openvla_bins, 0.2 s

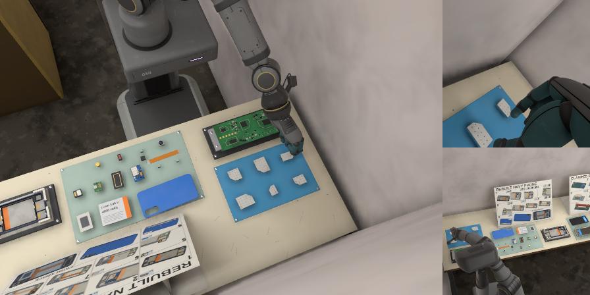R 176 -4 879, 5 45 89, 53 75 -41, 19, tips 13 17 104, 13 62 105, 5 37 62. Base. Camera 879, 4 -38 -93

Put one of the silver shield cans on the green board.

130 134 143 134 129 146 62 128 128 128 128 128 128 128 128 128 128 128 128
